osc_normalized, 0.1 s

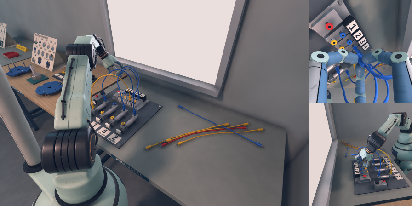R 551 373 187, 29 -45 -85, 40 -75 53, 11, tips 0 -13 130, 11 6 131, -13 7 131. Base. Camera -120 -369 693, 65 46 -60, 57 -82 -1

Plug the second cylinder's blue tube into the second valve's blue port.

[-0.002, -0.050, -0.073, -0.006, 0.000, -0.096, 1.00, 0.000, 0.000, 0.000, 0.000, 0.000, 0.000, 0.000, 0.000, 0.000, 0.000, 0.000, 0.000]
